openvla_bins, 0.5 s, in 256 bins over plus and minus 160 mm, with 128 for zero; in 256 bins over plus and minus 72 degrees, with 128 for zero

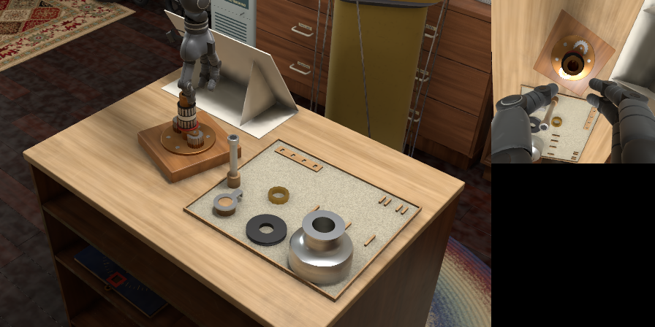R -124 -197 1785, -1 78 62, 48 -55 69, 53, tips 0 -38 177, 15 38 178, -15 37 178. Base. Camera 1175, 0 -78 -62

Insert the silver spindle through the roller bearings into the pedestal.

185 164 77 127 139 138 88 128 128 128 128 128 128 128 128 128 128 128 128
